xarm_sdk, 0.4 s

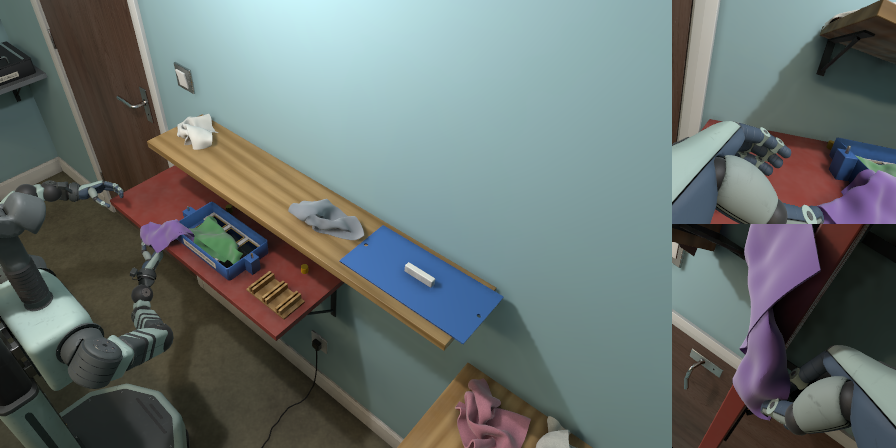R 460 281 754, 14 92 36, 99 -16 1, 0, tips 15 35 104, 18 42 105, 4 40 105, -11 38 102. L 436 374 908, 30 -88 -36, -95 -28 -11, 52, tips 13 -7 104, 18 -72 105, 3 -72 105, -10 -72 102. Base. Camera -49 -1132 2116, 53 50 -69, 69 -72 1
right.set_servo_cartesian([460.4, 281.3, 753.6, 1.6, -68.7, -100.5])
right.set_gripper_position(0)
right.move_thumb(14.5, 34.7, 104.2)
right.move_index(17.7, 42.0, 105.4)
right.move_middle(4.3, 39.8, 105.1)
right.move_ring(-10.8, 38.3, 102.3)
left.set_servo_cartesian([436.0, 373.8, 908.4, -163.8, -67.7, -88.7])
left.set_gripper_position(548)
left.move_thumb(12.6, -7.2, 104.2)
left.move_index(17.9, -71.8, 104.9)
left.move_middle(3.2, -71.7, 104.9)
left.move_ring(-10.3, -72.4, 102.0)
base.move(0.0, 0.0, 0.0)

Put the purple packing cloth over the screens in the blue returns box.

right.set_servo_cartesian([459.1, 281.1, 754.6, 1.6, -68.7, -100.5])
right.move_thumb(17.0, 65.1, 86.5)
right.move_index(15.2, 22.3, 95.1)
right.move_middle(4.1, 29.7, 98.8)
right.move_ring(-10.8, 38.2, 102.3)
left.set_gripper_position(551)
left.move_thumb(12.7, -7.3, 104.2)
left.move_index(17.9, -71.7, 104.9)
left.move_middle(3.2, -71.5, 104.9)
left.move_ring(-10.2, -72.1, 102.0)
base.move(-0.1, -0.1, 0.0)
